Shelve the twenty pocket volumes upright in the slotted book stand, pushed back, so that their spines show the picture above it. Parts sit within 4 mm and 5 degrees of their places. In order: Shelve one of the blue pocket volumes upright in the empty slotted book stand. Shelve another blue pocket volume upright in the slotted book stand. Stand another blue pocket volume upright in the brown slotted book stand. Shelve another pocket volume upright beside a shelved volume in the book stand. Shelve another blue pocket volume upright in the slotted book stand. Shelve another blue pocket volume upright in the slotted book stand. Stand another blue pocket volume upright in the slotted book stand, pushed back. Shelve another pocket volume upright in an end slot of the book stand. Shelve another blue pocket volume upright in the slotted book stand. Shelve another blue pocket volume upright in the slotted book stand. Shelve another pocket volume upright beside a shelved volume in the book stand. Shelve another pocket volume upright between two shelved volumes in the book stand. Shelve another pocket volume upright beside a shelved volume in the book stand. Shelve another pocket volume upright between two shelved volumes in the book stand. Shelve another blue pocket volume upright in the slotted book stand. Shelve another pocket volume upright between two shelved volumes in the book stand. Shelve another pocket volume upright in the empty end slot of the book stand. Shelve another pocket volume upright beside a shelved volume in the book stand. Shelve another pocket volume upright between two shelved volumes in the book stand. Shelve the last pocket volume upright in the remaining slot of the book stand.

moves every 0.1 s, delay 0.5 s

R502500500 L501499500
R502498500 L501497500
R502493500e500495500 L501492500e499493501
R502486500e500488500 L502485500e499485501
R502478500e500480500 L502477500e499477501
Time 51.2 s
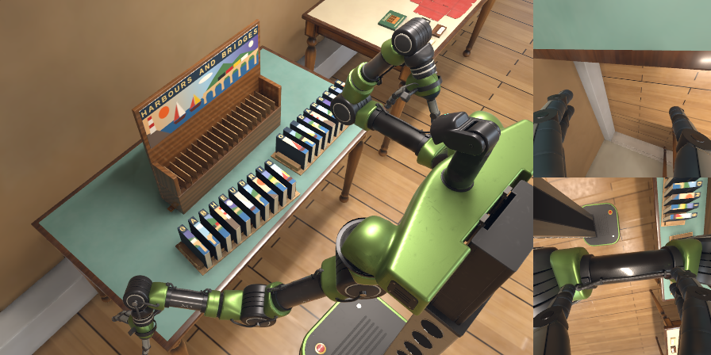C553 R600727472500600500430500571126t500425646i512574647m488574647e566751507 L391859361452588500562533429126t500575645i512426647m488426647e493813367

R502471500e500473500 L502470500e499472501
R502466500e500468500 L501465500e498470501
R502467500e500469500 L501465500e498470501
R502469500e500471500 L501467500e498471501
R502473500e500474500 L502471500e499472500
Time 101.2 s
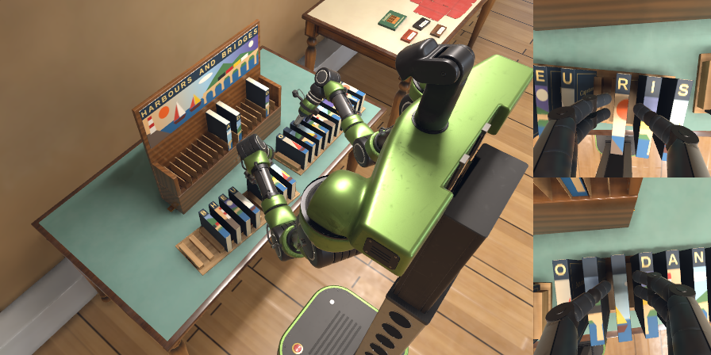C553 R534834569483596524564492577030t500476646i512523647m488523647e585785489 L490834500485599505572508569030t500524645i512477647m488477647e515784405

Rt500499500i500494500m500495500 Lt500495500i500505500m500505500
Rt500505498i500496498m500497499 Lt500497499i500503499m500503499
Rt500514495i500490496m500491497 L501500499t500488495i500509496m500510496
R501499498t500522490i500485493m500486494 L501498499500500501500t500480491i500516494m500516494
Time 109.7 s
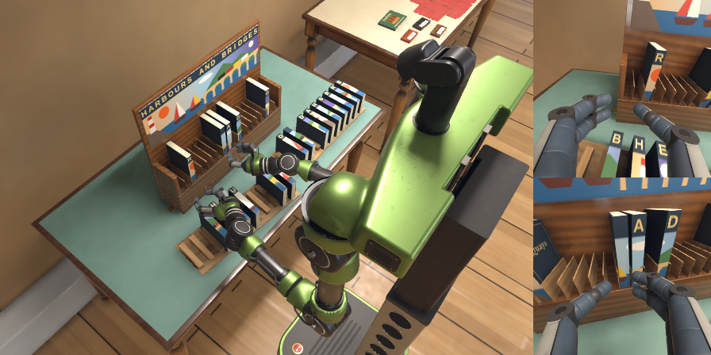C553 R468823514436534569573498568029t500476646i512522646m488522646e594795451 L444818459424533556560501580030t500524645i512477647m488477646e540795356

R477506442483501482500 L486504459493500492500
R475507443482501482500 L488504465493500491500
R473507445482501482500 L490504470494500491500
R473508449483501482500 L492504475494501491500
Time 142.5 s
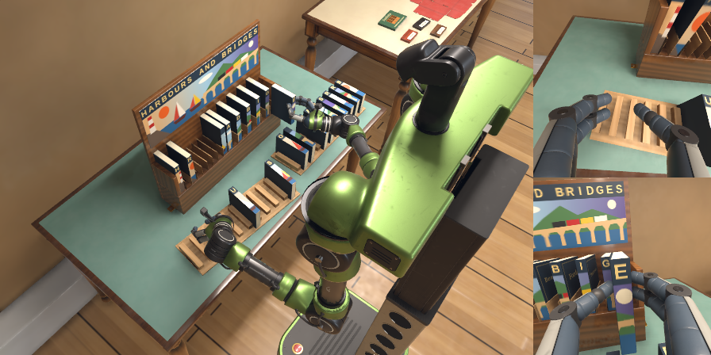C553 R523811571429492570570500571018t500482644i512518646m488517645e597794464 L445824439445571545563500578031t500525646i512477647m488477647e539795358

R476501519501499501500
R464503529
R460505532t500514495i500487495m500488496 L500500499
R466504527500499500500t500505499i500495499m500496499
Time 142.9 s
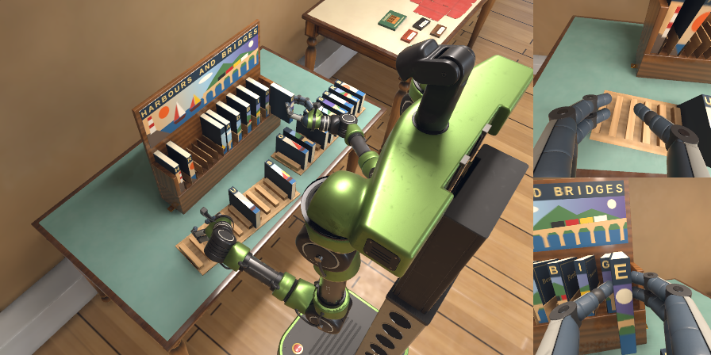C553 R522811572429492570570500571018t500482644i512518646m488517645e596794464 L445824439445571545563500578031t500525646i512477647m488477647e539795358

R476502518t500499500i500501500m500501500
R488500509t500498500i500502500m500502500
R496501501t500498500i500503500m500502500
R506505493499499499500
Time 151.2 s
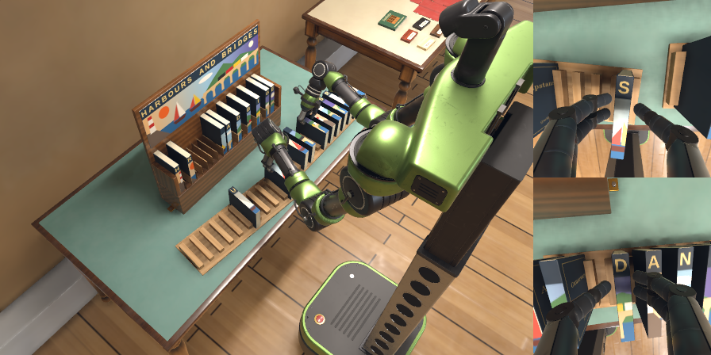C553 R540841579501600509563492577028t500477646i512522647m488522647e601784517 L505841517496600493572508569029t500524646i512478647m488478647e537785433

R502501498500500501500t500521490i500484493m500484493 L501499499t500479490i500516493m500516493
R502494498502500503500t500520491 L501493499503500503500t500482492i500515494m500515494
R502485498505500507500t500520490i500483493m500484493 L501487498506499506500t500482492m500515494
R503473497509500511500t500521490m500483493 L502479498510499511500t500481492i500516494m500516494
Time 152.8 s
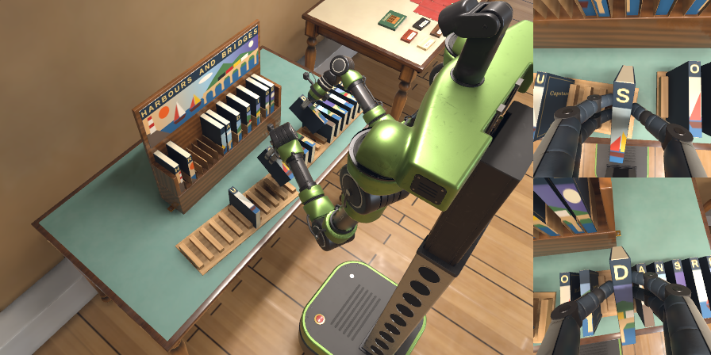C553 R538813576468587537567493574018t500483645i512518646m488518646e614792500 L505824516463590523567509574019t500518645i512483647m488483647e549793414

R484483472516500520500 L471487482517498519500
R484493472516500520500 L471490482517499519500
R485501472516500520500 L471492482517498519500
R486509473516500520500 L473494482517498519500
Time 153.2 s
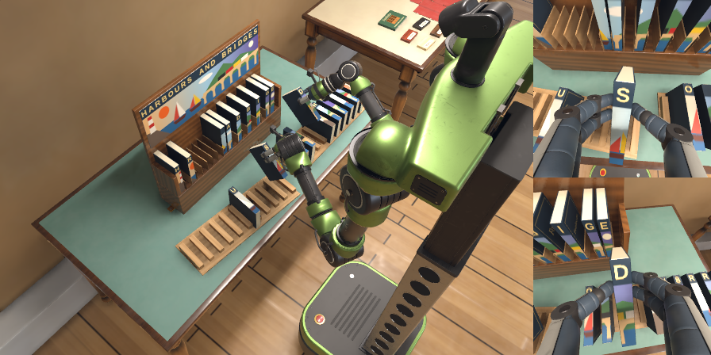C553 R532799568451571551568494573018t500483645i512518646m488518646e620795490 L499817512446575537563507577019t500518645i512483647m488483647e554795402

R488515477516500520500 L476495484517498519500
R491521483516500519500 L481497489517498519500
R494525491516500519500 L486498495517498519500
R493527500515500518500 L487499501516498518500
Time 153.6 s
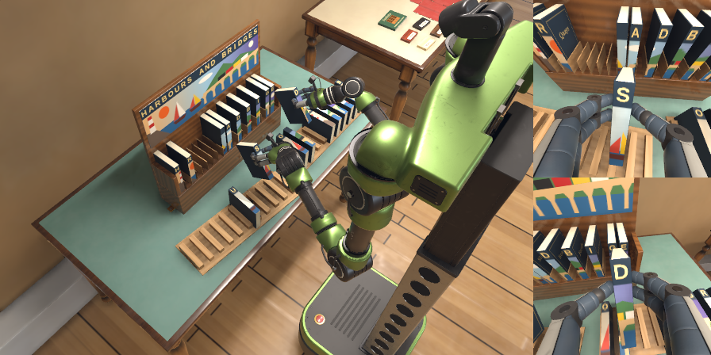C553 R526796560438549561569496572018t500483645i512518647m488518646e629795479 L489813507432555549561505579018t500518645i512483647m488483647e559795393

R490527508515501518500 L485500506515498517500
R489526511513501516500 L485500508513498515500
R490524510511501513500 L486501508511497513500
R493517507508501509500 L490500504508498510500
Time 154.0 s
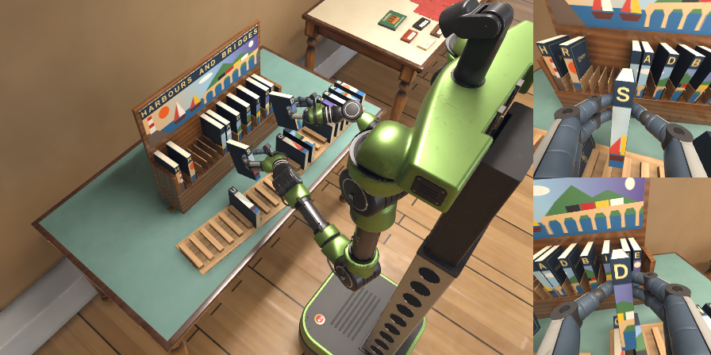C553 R522801553430524567569498572018t500483645i512518647m488518646e637794471 L482811504423531556559502581018t500518645i512483647m488483646e563795387

R497509503
hold
hold
R501499499501500501500
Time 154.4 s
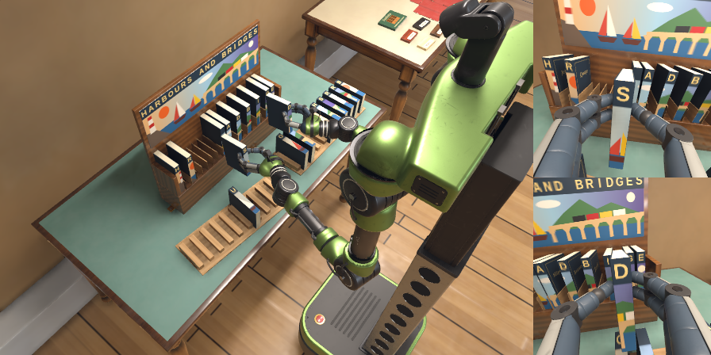C553 R518809556428502569569500572018t500483645i512518647m488518646e635795474 L477812507419510557558499582018t500518645i512483647m488483646e561795390

hold
hold
hold
hold
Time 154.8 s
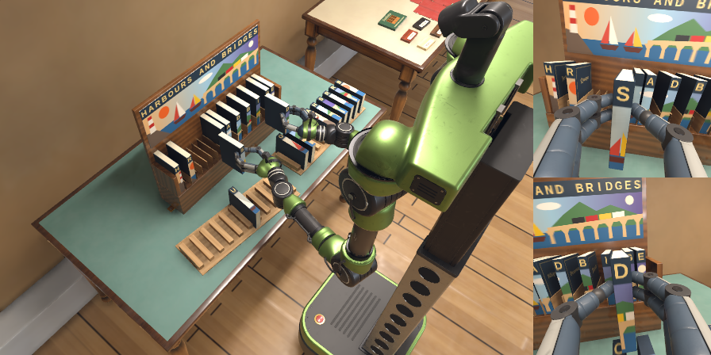C553 R517811557429496570570500571018t500483645i512518647m488518646e633795475 L476811507418503557557499582018t500518645i512483647m488483646e560795391

hold
Li500517493
R502498499 L502498500
hold
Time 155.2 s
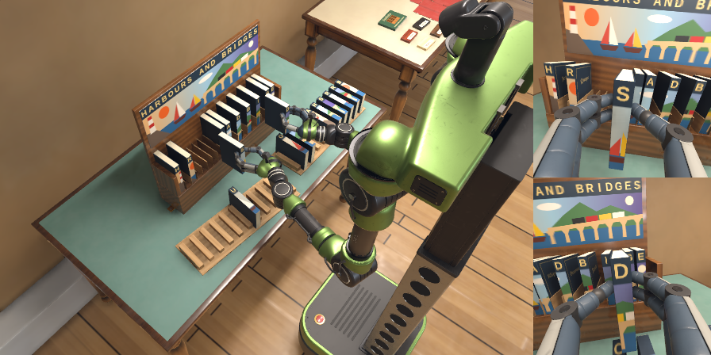C553 R517812557429496570570500571018t500483645i512518647m488518646e633795475 L476811507418503557557499582018t500518645i512483647m488483646e560795391

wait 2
R500498499501500501500 L501498498501500501500
R498498500502500502500 L499498499501500502500
R492498505t500520491i500481492 L493499504
R487498509 L487499509
R487498509 L488499509
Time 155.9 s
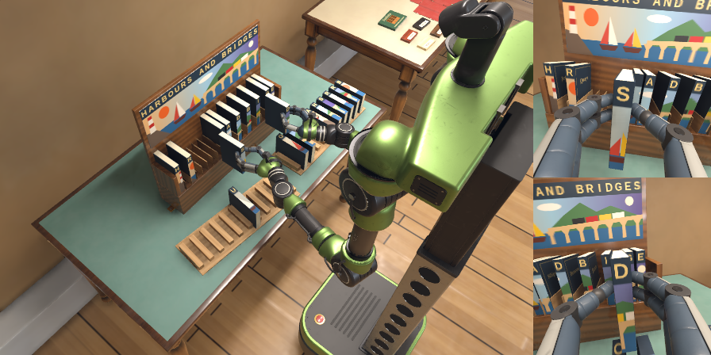C553 R517811557429496570570500571018t500483645i512518647m488518646e633795475 L476811508418503557557499582018t500518645i512483647m488483646e560795391

R492499506 L492498506
hold
hold
hold
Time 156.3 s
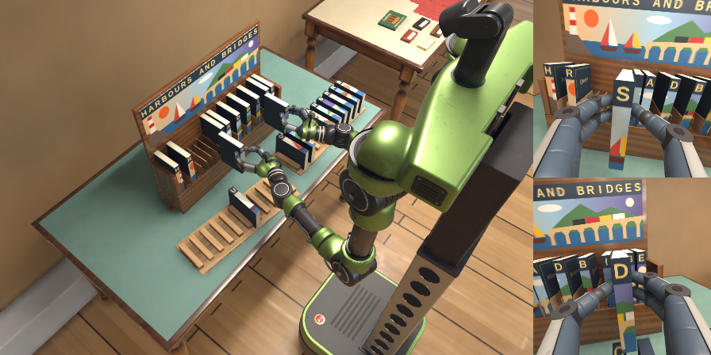C553 R515811559429494570570500571018t500483645i512518647m488518646e631795477 L474811509418502557557500582018t500518645i512483647m488483646e559795393

hold
R489500509 L489500509
R476502519 L477501519
R464503528501499501500 L465503528
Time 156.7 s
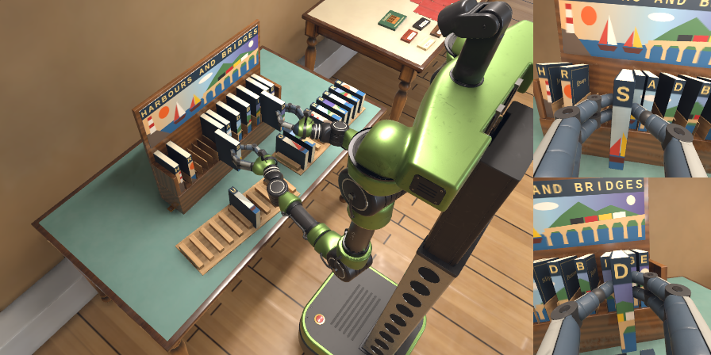C553 R513811561429494570570500571018t500483645i512518647m488518646e629795479 L472811511418502557557500582018t500518645i512483647m488483646e558795395

R460505532500499500500t500515494i500485494m500487495 L460505531t500486495i500513495m500512496
R466504527t500505498i500495498m500495498 L466504526t500495499i500505499m500504499
R477502519500500500500t500499500i500501500m500501500 L477502518t500501500i500499500m500499500
R489501508t500498500i500502500m500502500 L489500508t500502500i500498500m500498500
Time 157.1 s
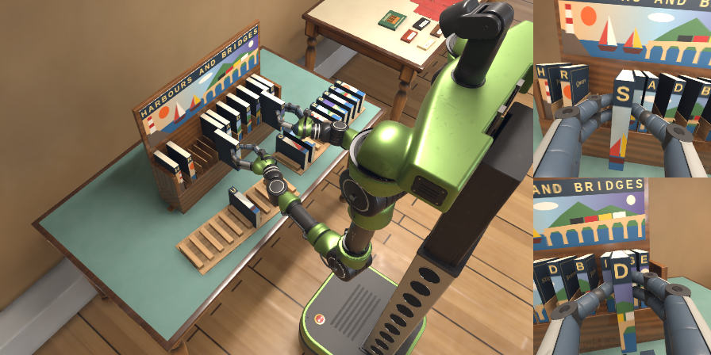C553 R511811563429494570570500571018t500483645i512518647m488518646e626795481 L470811513418501557557500582018t500518645i512483647m488483646e555795398

R498500501t500497500i500503500m500503500 L498500501t500503500i500497500m500497500
R509504494499501499500t500497500i500503500m500503500 L509505491500498500500t500504500i500496500m500496500
R519509490498502498500 L516510484500497500500t500504500i500496500m500496500
R523515494496504496500t500498500i500502500 L513516479500495500500
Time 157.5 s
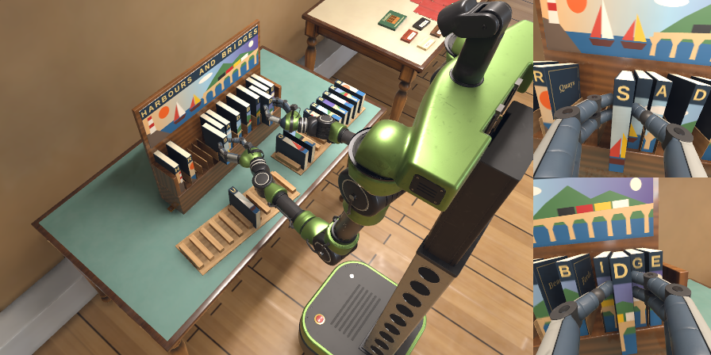C553 R499813572428494569569500572020t500481645i512519647m488519646e615794491 L458813522418501557557500582021t500519646i512482647m488482647e547794409

R522517502495505495500 L504518479500494500500
R513516510496504496500 L494518485
R504516515t500499501 L486516494i500500499
R491511518m500501501 L479511505t500499499
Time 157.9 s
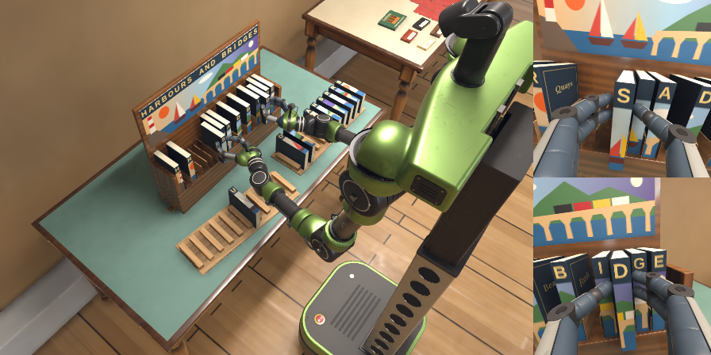C553 R500815571429495570570500571027t500478645i512522647m488522646e616794490 L459815521417501556556500583029t500524646i512478647m488478647e547794408

R483506519 L475507512t500497499
R484502514t500499500 L479504511t500495499
R490500507500501499500m500499500 L487502506499499499500t500497499m500501500
R501499497497500496500 L499501496497500496500t500494498i500503499m500504499
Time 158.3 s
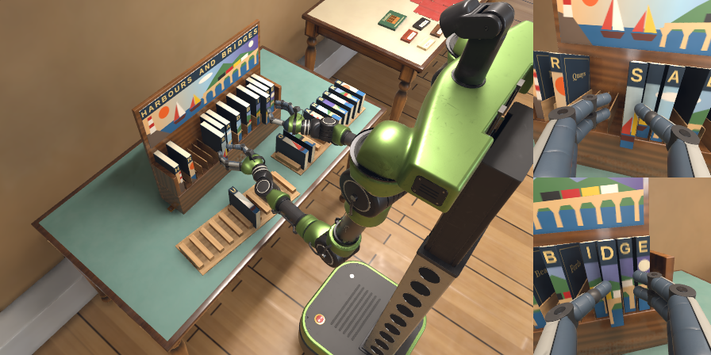C553 R506820573432501573573500568029t500477645i512523647m488522646e618794489 L460820516415501552552500585034t500527646i512477647m488477647e549794406

R509498490495500493500 L510501488494500494500t500490497i500506498m500507498
R516498486492499490500 L517500481491501491500t500485496i500509498m500509497
R520498484490500488500 L522498478490502489500t500489497i500508498m500507498
R523497483488500486500 L523497474488502486500t500504502i500495502m500494502
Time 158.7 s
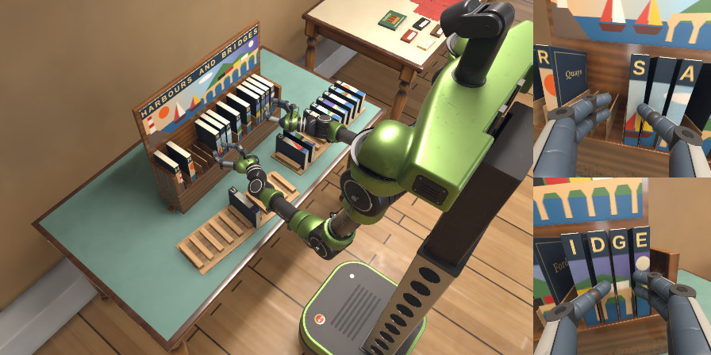C553 R502822578432501573573500568030t500476645i512523647m488523647e613793494 L454821519415501552552499585036t500529646i512477646m488477647e544793412

R525498483486500484500 L523498471486502484500
R525500483484499482500 L522500468485502483500t500507503m500493502
R525501483483499480500 L520502466483502482500
R524502484483500480500 L517503465483502481500
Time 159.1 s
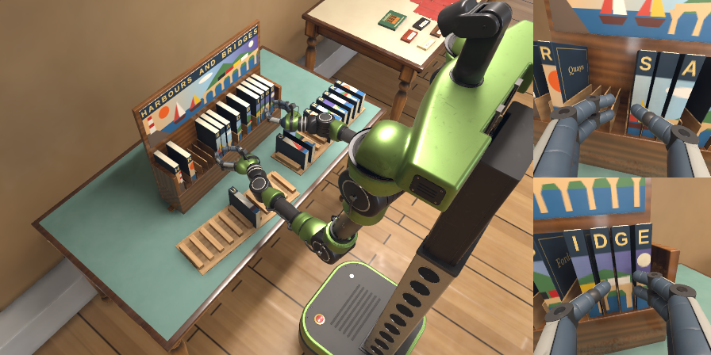C553 R505822575432513572573499569030t500476645i512523647m488523647e617794489 L458822515416512553553502585015t500517642i512485644m488485644e549794406

R523503486483500479500 L515504467483502481500
R521504487483500480500 L513504469483502481500
R519504489483500480500 L512505472483502481500
R517505490483500480500 L509505474483502481500
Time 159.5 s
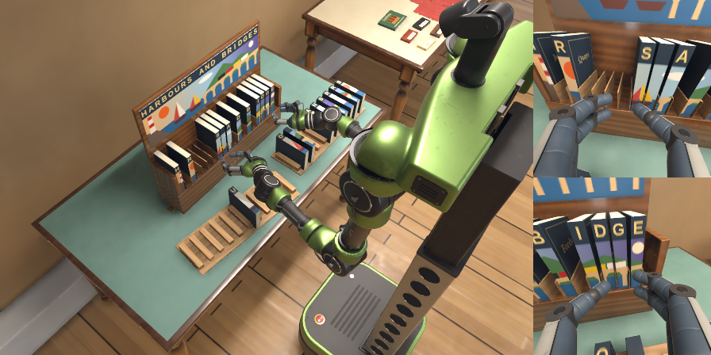C553 R512822569435536567571497570030t500476645i512523647m488523647e623795484 L465822506422534552557505582030t500524645i512478647m488478647e555795398

R515506491483500479500 L507506476483502481500
R513507493483499479500 L505507478483503481500
R510507494483499480500 L503508480484503481500
R509509495483499480500 L502509481484503481500
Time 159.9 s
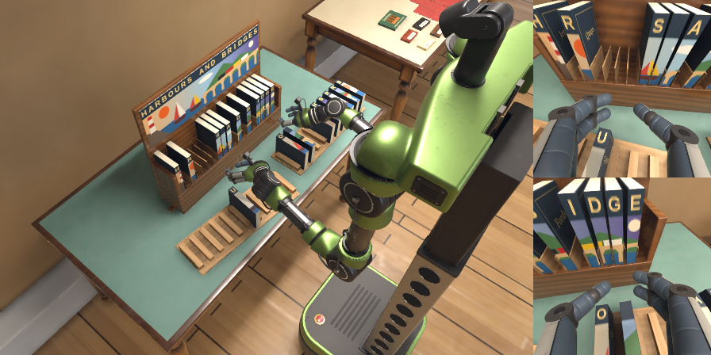C553 R519824565446561558570494572030t500476645i512523647m488523647e623795484 L470824497433558546561508579030t500524646i512477647m488477647e557795395

R507510496483499480500 L501510484484503481500
R505510497483499480500 L500510487483503482500
R503510498483499480500 L500511491483503482500
R502510499485499481500 L500510494484503483500
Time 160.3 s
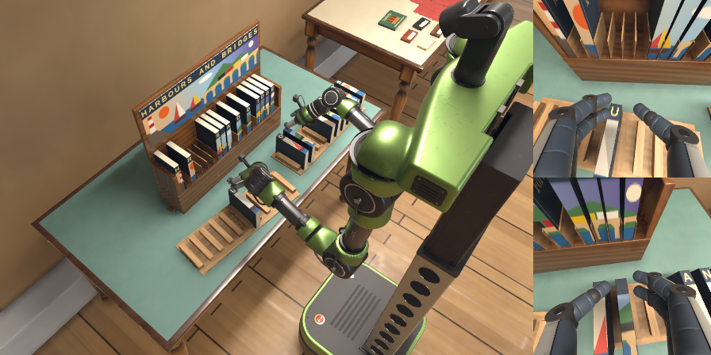C553 R523827562461581544568493573030t500476645i512523647m488523647e618794490 L472827489448578535565509576030t500524646i512477647m488477647e553795399

R502510499487499484500 L500509497487502485500
R501508499490500488500 L501507498491502489500
L501504499495501493500
R501501499497500497500
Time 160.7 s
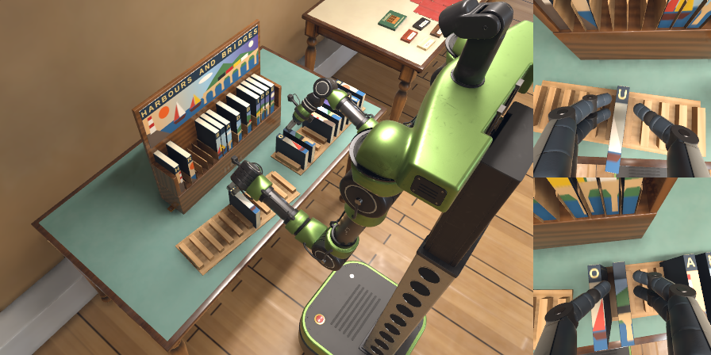C553 R525831561479594528565492575030t500476645i512523647m488523647e609792498 L472831485466591522569509572030t500524646i512477647m488477647e545794405

L501500499499500499500
hold
hold
hold
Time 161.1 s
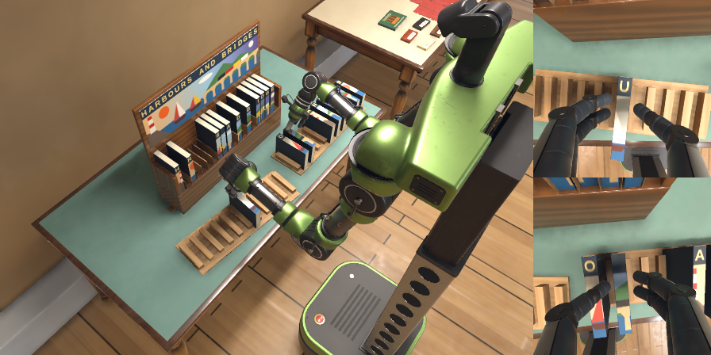C553 R526834560494599516564492577030t500476645i512523647m488523647e602789505 L473834484479597511572508569030t500524646i512477647m488477647e538792411

hold
hold
R501500499
L500500499
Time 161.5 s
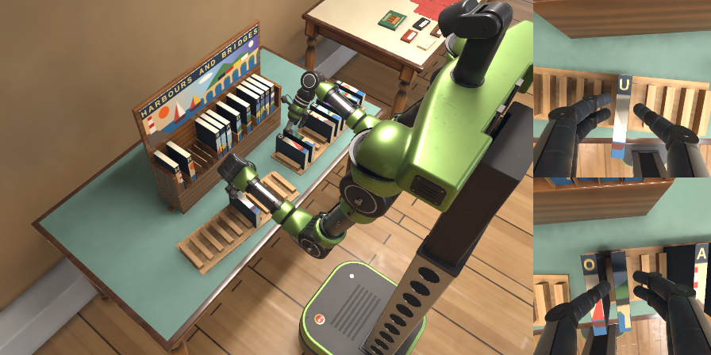C553 R526834560494599515563492577030t500476645i512523647m488523647e602788505 L473834484480597510572508569030t500524646i512477647m488477647e537792411

R500500500
R500500500 L500500500
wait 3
R498510501496500495500 L499509501495500495500
R495520502492501490500 L497518503490500491500
R494526502489501486500 L496525504487500488500
